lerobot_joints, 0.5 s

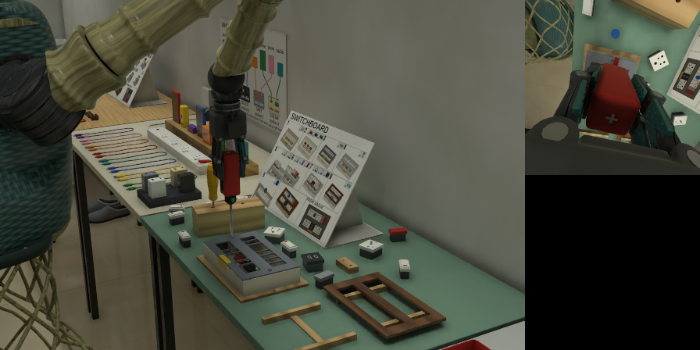R joints 132 29 36 128 -74 -47 2, 566 -120 231, 0 0 -100, 95 -30 0, 42. Torso joints 831. Base. Camera -431 -1473 789, 60 73 -32, 77 -64 -2
{"j1.pos": 131.5, "j2.pos": 28.9, "j3.pos": 35.9, "j4.pos": 127.8, "j5.pos": -73.7, "j6.pos": -46.5, "j7.pos": 2.1, "grip.pos": 37, "t1.pos": 831.1, "forward.pos": 0.0, "left.pos": 0.0, "turn_left.pos": 0.0}

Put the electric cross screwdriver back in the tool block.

{"j1.pos": 131.9, "j2.pos": 25.8, "j3.pos": 41.7, "j4.pos": 120.3, "j5.pos": -64.6, "j6.pos": -51.7, "j7.pos": -2.1, "grip.pos": 27, "t1.pos": 830.2, "forward.pos": 0.0, "left.pos": 0.0, "turn_left.pos": 0.0}
